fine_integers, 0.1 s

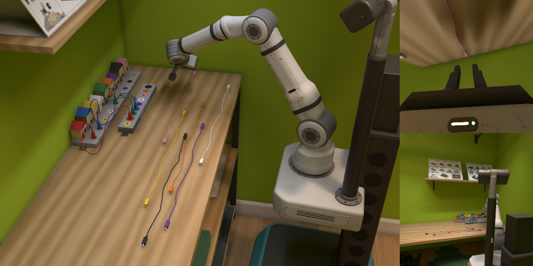R 617 -306 88, 3 -74 -67, 99 -6 11, 25. Base. Camera 44 1519 1080, 23 -79 -57, -96 -27 -1
61673,-30568,8789,17942,16105,-6890,2490,0,0,0

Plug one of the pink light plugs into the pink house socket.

61577,-34450,6113,16052,16750,-8106,2490,3,0,-1
